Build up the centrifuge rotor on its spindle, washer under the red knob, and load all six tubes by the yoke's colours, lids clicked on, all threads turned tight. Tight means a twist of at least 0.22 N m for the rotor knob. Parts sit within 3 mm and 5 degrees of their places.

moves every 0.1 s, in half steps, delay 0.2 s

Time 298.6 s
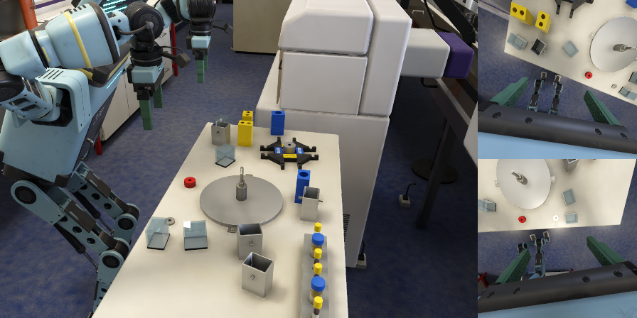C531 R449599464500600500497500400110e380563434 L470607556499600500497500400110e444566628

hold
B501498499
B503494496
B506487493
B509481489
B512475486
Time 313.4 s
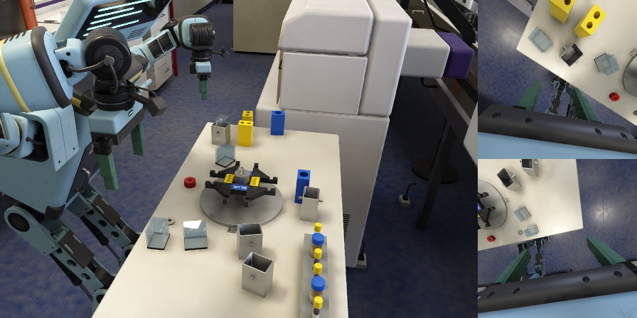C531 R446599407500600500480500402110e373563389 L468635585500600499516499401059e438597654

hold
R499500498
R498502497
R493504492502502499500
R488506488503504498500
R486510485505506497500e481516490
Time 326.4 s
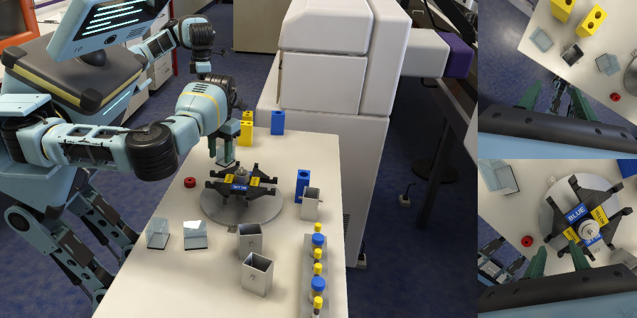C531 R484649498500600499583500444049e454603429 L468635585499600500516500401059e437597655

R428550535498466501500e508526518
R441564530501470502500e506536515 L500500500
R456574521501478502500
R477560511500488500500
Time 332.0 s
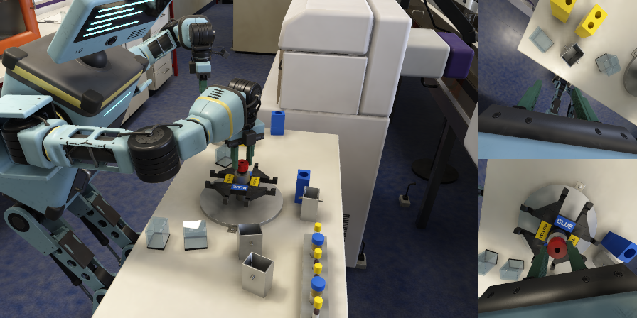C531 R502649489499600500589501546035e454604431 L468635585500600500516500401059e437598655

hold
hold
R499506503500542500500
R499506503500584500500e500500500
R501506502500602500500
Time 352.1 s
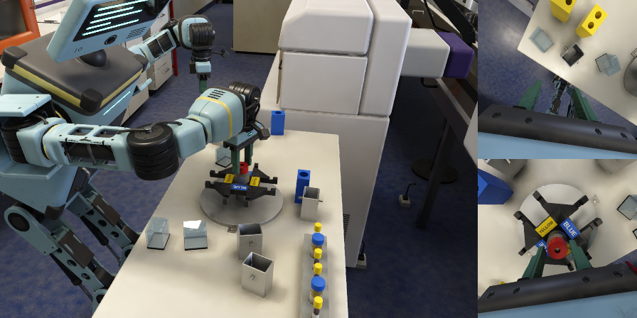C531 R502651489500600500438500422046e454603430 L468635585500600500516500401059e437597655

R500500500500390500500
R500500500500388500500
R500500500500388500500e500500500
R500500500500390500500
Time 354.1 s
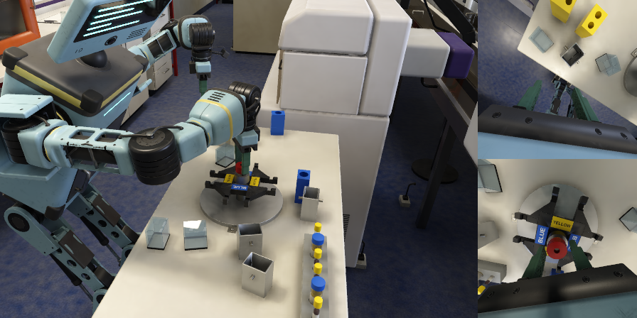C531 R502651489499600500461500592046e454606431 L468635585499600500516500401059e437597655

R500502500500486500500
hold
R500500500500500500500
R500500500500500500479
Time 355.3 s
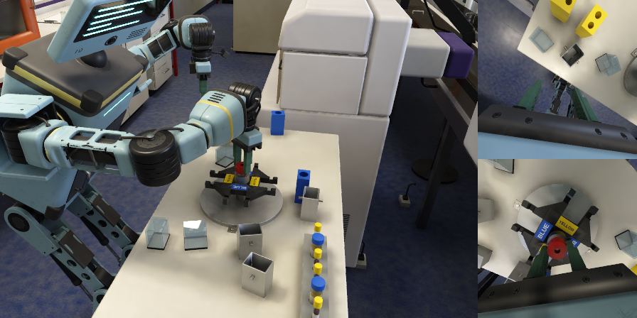C531 R502651489499600500452500588035e455606431 L468635585499600500516500401059e437597655

R498500501500610500500
R499500503500610500500
R499500503500612500500e500496500
R499500503500612500500
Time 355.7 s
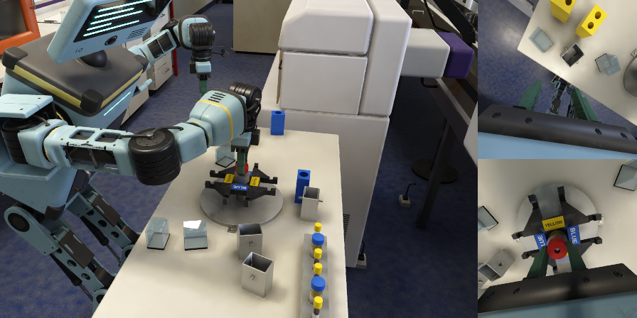C531 R502651489499600500530500595035e454606430 L468635585500600500516500401059e437597655

R499500503498610501500
R499500503498610501500e502498503
R499500503498610501500
R499500503500612500500e502494503
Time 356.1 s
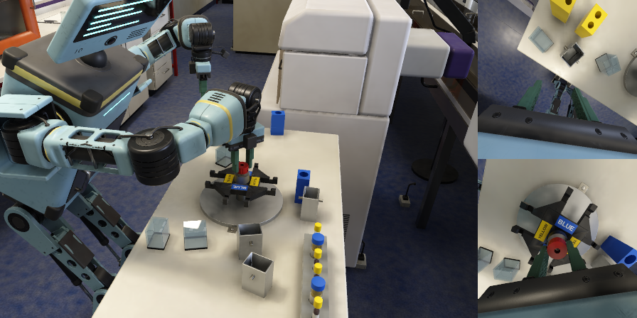C531 R502651489499600501590501543035e454606430 L468635585499600500516500401059e437597655

R499500503500612500500
R499500503500610500500
R501500502500610500500e502494503
R501500502500610500500
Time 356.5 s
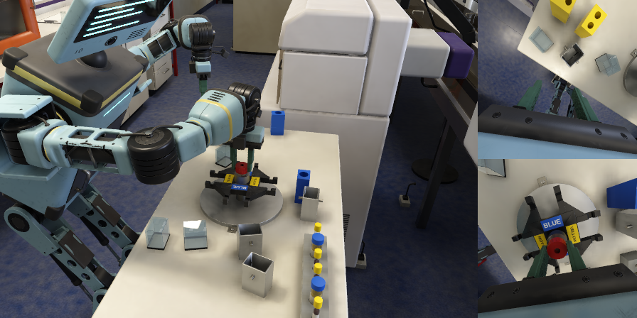C531 R502651489499600501593501463035e454605430 L468635585500600500516500401059e437597655

R501500502500612500500
R501500502500612500500e502494503
R501498502500610500500
R501498502498610501500
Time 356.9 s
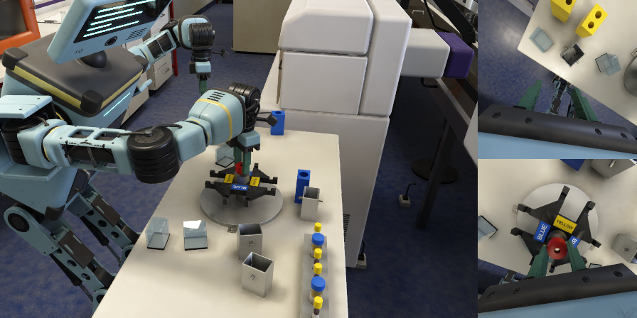C531 R502652489499600501537501407035e454605430 L468635585500600500516500401059e437598655

R501498502498612501500e500494504
R501498502499612498500
R501498502499612498500
R501498502498610501500e499492503
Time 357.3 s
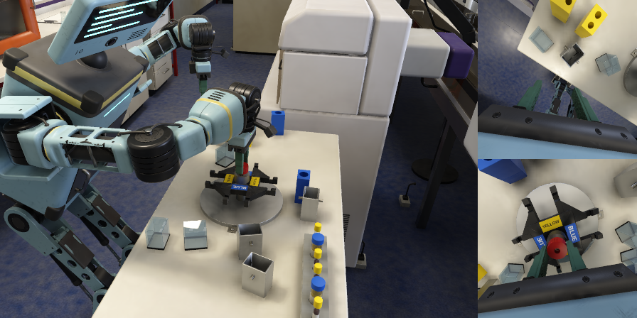C531 R502652489499600500467500405035e454604430 L468635585500600500516500401059e437598655

R500498500498610501500
R500498500498610501500
R500498500498612501500e498490501
R500498500498596501500
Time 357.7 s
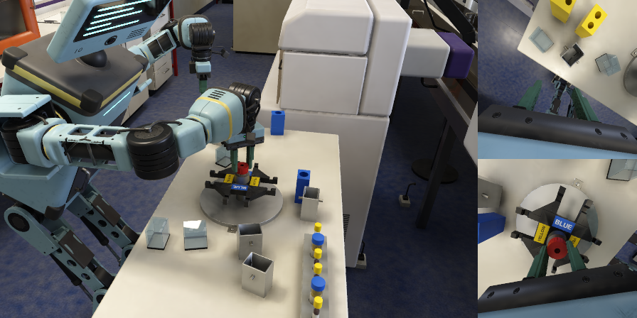C531 R502652489499600500405499469035e454602430 L468635585500600500516500401059e437597655

R500498500498566501500
R500498500500536500500
R500498500500514500500
R500498500500504500500
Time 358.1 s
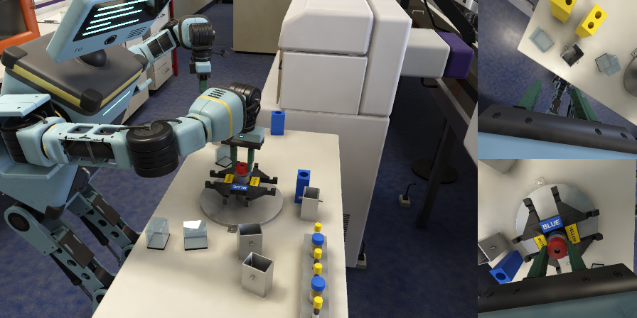C531 R502652489499600500405499531035e454601430 L468635585500600500516500401059e437597655

hold
hold
R500498500500500500511
hold
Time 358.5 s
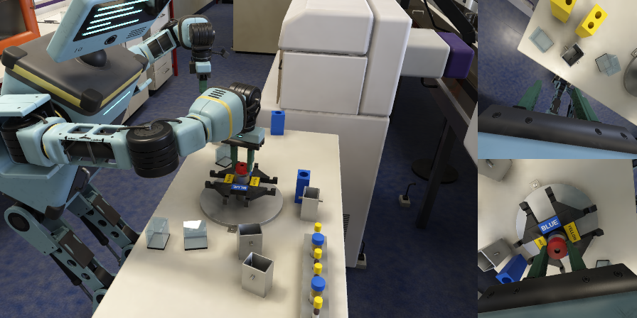C531 R502652489499600500409499541035e454601430 L468635585499600500516500401059e437597655

hold
hold
R500500500500476500500
R500500500500436500500
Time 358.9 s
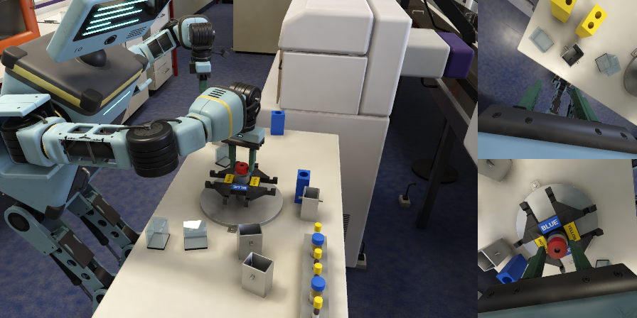C531 R502651489499600500409499541046e454601430 L468635585500600500516500401059e437597655

R500502500500406500500
R500502500500396500500e499500498
R500500500500396500500
R500498500500396500500
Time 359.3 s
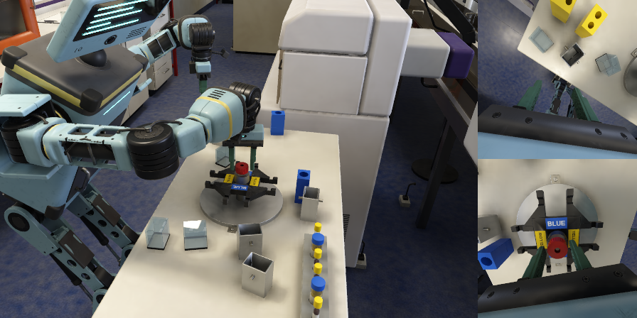C531 R502651489499600500400499502046e454603430 L468635585500600500516500401059e437597655

R500500500500398500500
R500500500500396500500e499500498
R500500500500396500500
R500500500500396500500
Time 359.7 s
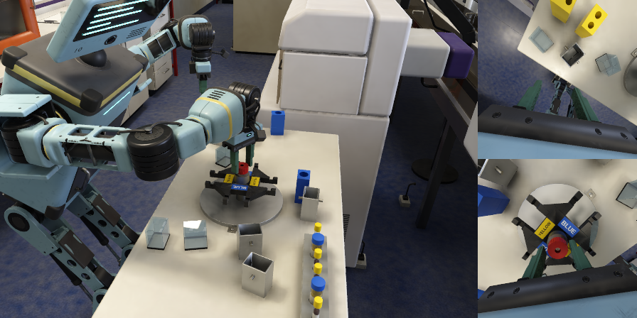C531 R502651489500600500433500425046e454603430 L468635585500600500516500401059e437597655

R500502500501396502500
R500500500500396500500e500500500
R500500500500396500500
R500498500500396500500
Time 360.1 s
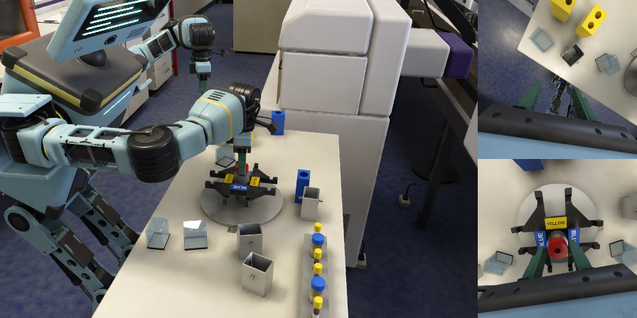C531 R502652489499600501504501400046e454604430 L468635585500600500516500401059e437597655

R500500500500394500500
R500500500500396500500e500498500
R500502500500396500500
R500500500500396500500
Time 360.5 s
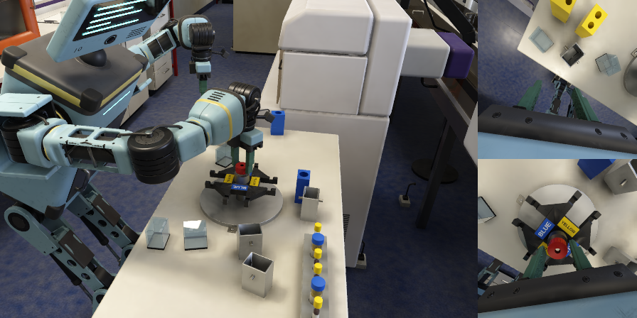C531 R502651489499600501573501431046e454605430 L468635585499600500516500401059e437597655

R500500500500396500500
R500500500500396500500
R500500500500396500500e501498502
R500500500500396500500
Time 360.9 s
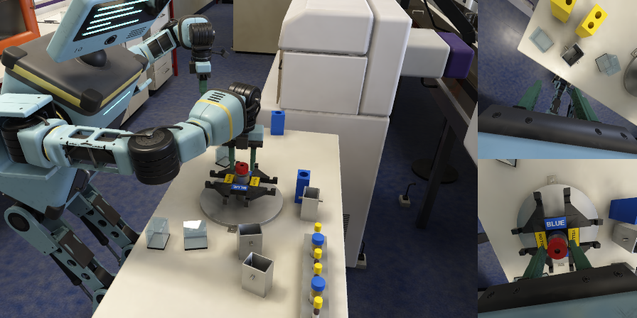C531 R502651489499600501600501501046e454606430 L468635585500600500516500401059e437597655

R500498500500396500500
R500500500500394500500
R500500500500410500500e500498500
R500502500500438500500
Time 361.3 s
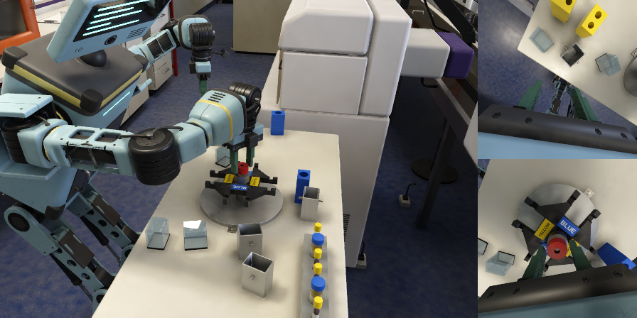C531 R502651489499600500571501571046e454606430 L468635585500600500516500401059e437597655

R500502500500464500500
hold
hold
hold
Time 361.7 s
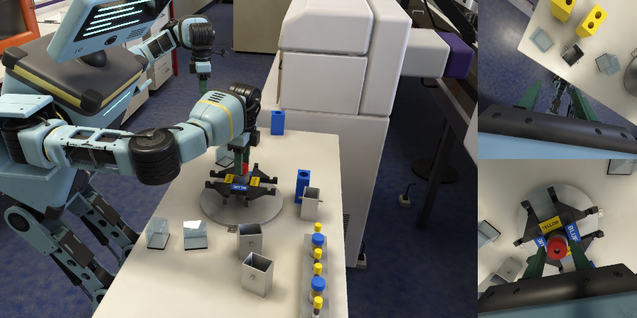C531 R502652489499600500536501593046e454606430 L468635585500600500516500401059e437597655

R500500500500500500479
hold
hold
hold
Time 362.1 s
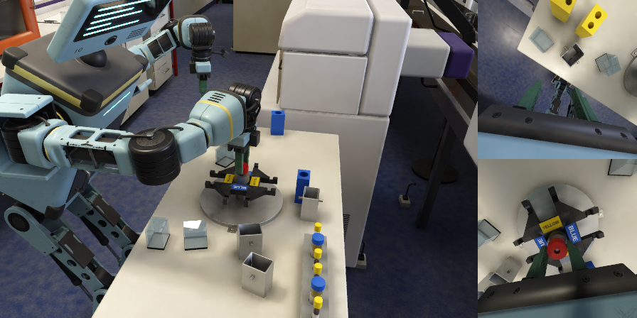C531 R502652489499600500536501593035e454606430 L468635585500600500516500401059e437597655

R501500502502522499500
R501500502500564500500
R501500502500594500500e500496500
R501500502500602500500
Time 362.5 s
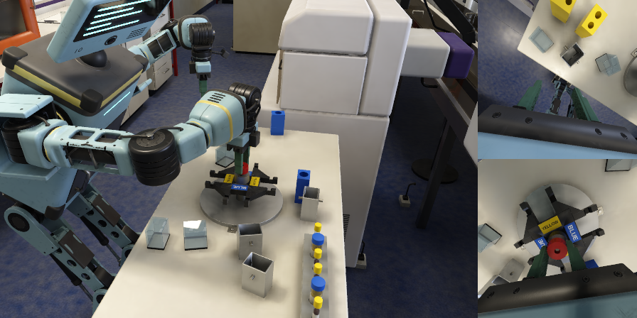C531 R502652489499600500548501588035e454606430 L468635585500600500516500401059e437597655

R501500502500604500500
R501500502500604500500e500496500
R501500502500604500500
R501500502499604498500
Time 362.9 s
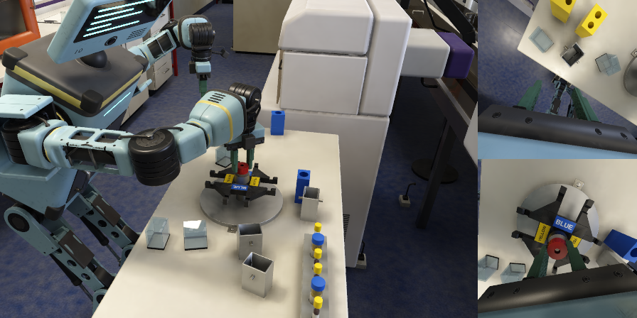C531 R502652489499600500595501532035e454606430 L468635585500600500516500401059e437598655

R501500502499604498500e501496502
R501500502500604500500
R501500502500604500500
R501500502500604500500e501492502
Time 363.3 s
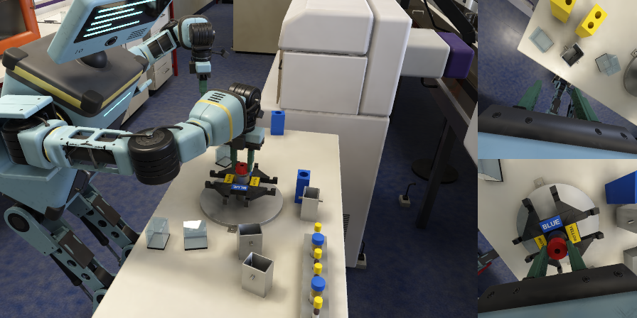C531 R502652489499600500591501458035e454605430 L468635585500600500516500401059e437598655

R501500502500604500500
R501500502500604500500
R501500502498604501500
R501498502498604501500e500494504
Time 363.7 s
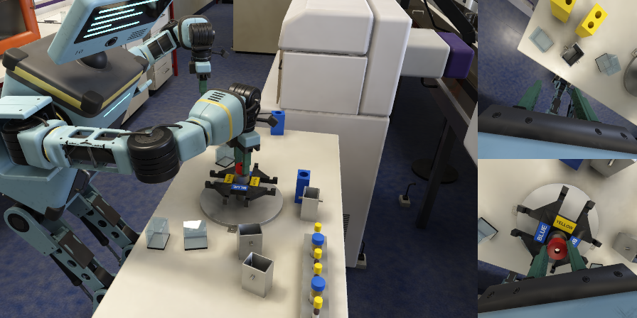C531 R502652489499600501536501407035e454605430 L468635585500600500516500401059e437598655

R501498502499604498500
R501498502499602498500
R501498502497604499500e499490503
R501498502498604501500
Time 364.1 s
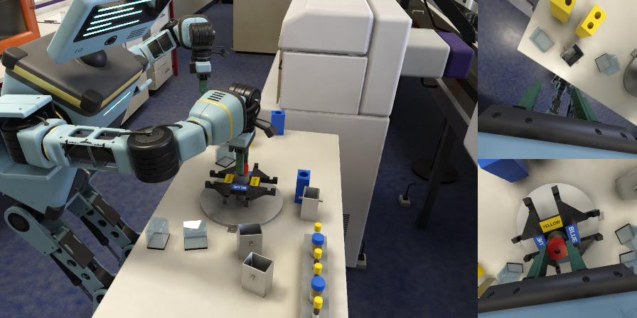C531 R502652489499600500461500408035e454604430 L468635585500600500516500401059e437597655

R501498502498604501500
R501498502500604500500e502496503
R501498502499590498500
R500500500500566500500
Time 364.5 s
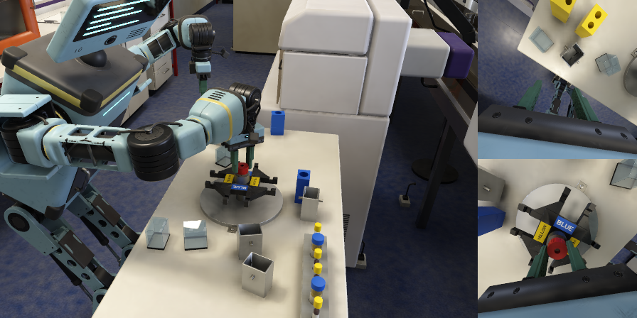C531 R502652489499600500408499460035e454603430 L468635585500600500516500401059e437597655

R500500500500540500500
R502500499500520500500
hold
hold
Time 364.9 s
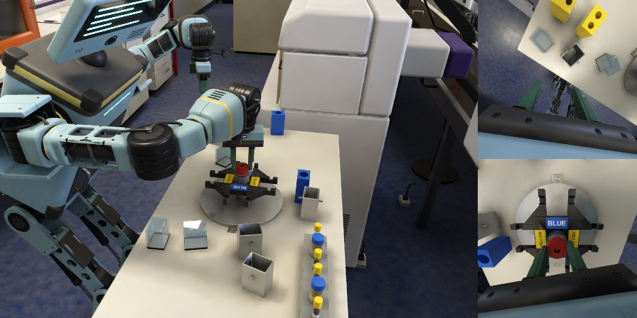C531 R502652490499600500400499499035e454603430 L468635585500600500516500401059e437597655

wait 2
R500500500500516500500
R500500500500532500500e501494502
R500500500500540500500
R500500500500536500500
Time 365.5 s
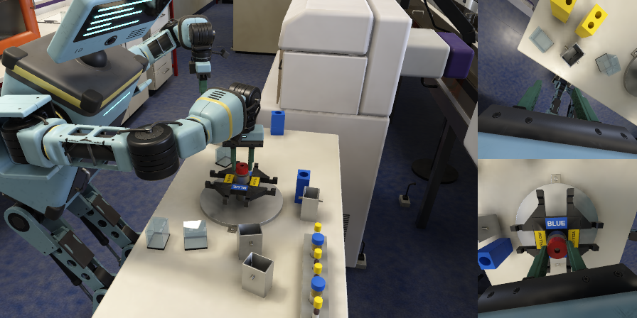C531 R502652489499600500400499504035e454603430 L468635585500600500516500401059e437597655

R500500500500522500500
hold
hold
hold
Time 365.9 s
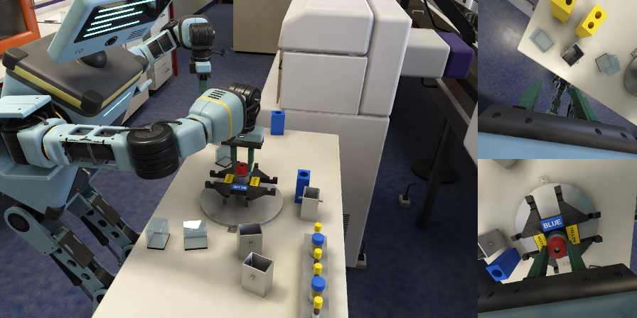C531 R502652490499600500403499525034e454602430 L468635585500600500516500401059e437598655

hold
R499500498500506500514
hold
hold
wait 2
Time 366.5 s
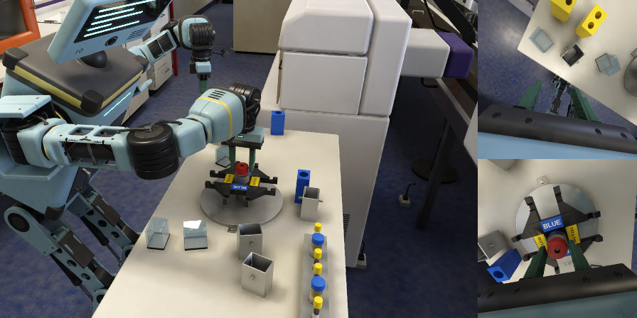C531 R502652489499600500404499527048e454602430 L468635585500600500516500401059e437598655

hold
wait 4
R500482500
R501466495498496501500
R504464472500486500500
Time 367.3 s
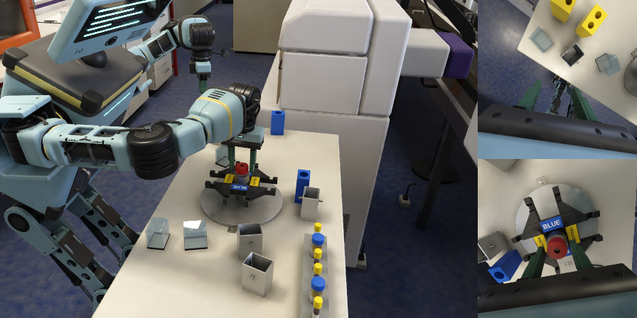C531 R502652489499600500404499528048e454602430 L468635585500600500516500401059e437598655

R506478446500476500500
R506492427500468500500e479494452
R506502423500464500507
R508506422500464500500
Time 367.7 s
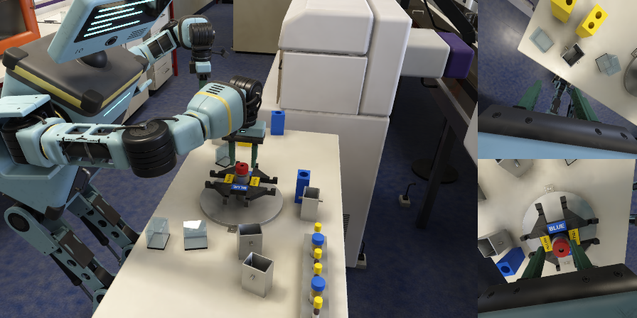C531 R503646484499600500402499519048e452600427 L468635585500600500516500401059e437598655

R507508424500464500500
R507506424500464500500
R506506423498464501500
R508508422498464501500
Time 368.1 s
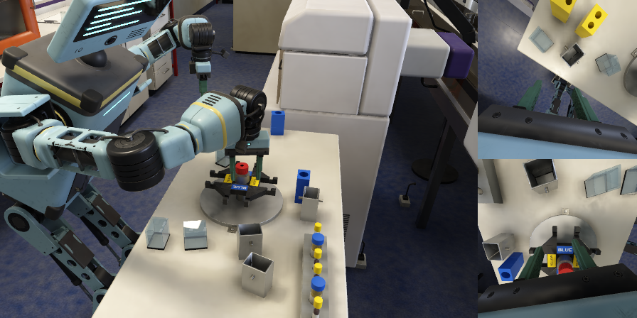C531 R504646467500600500400500492055e447601416 L468635585499600500516500401059e437597655

R509508423500464500500e474504464
R509506423500464500500e477498469
R506506423500464500500
R506506423500464500500
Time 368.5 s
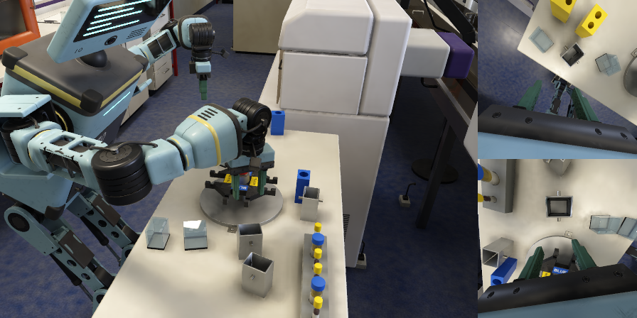C531 R505648452499600500405499469055e442603408 L468635585500600500516500401059e437597655

R506508423500464500500
R509506423500464500500
R509508423500464500500
R507508424498464501500
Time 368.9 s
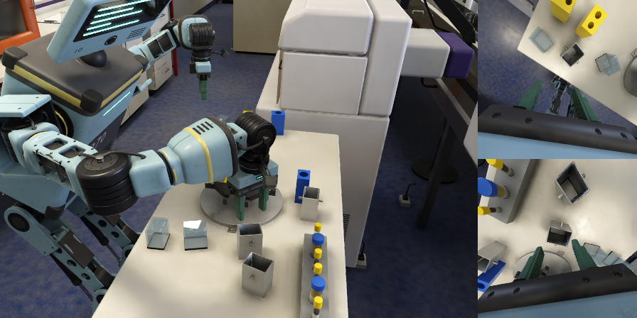C531 R507649434500600500418500442055e438604402 L468635585500600500516500401059e437597655

R507508424498464501500
R508510426500466500500e490500490
R506516431500468500500e493500492
R503522457500478500500
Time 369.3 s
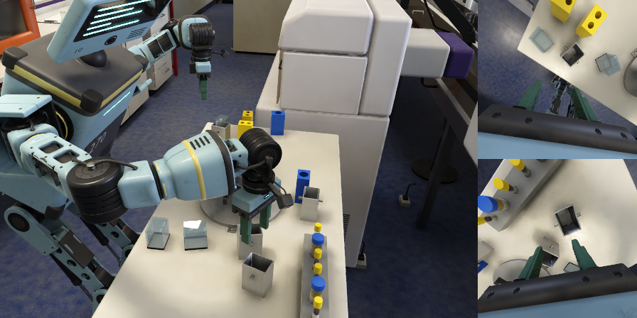C531 R508651417499600500436500423055e435605399 L468635585500600500516500401059e437597655

R501526481500490500500
R500516496
hold
R500500500
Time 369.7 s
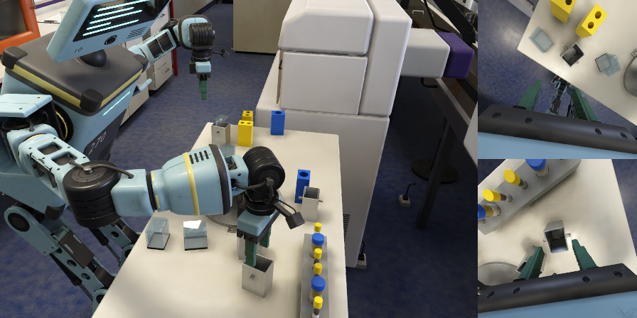C531 R509655407499600501450500413055e433607397 L468635585500600500516500401059e437597655

hold
hold
R504516502
R505532504499502498500
R503538505
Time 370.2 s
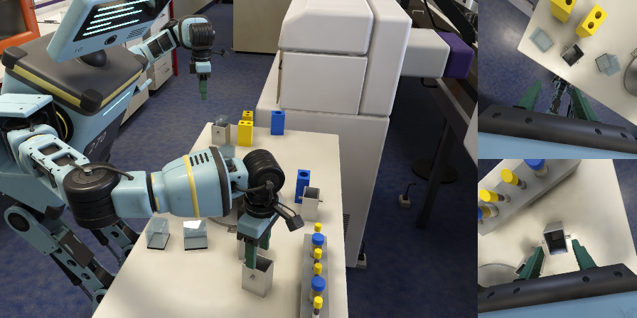C531 R509656407499600500450500414055e433607397 L468635585500600500516500401059e437597655

R501532502
R500518500
hold
hold
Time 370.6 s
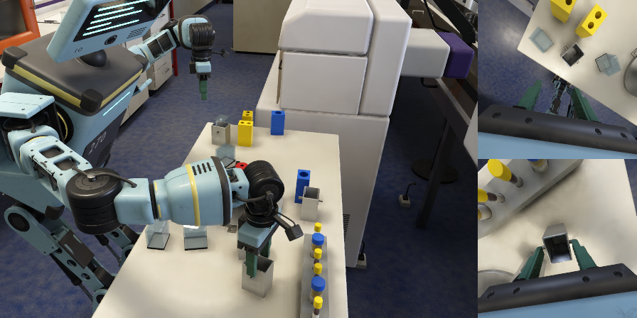C531 R509663408500600500449500414055e433610397 L468635585500600500516500401059e437597655

R500500500500500500478
hold
hold
hold
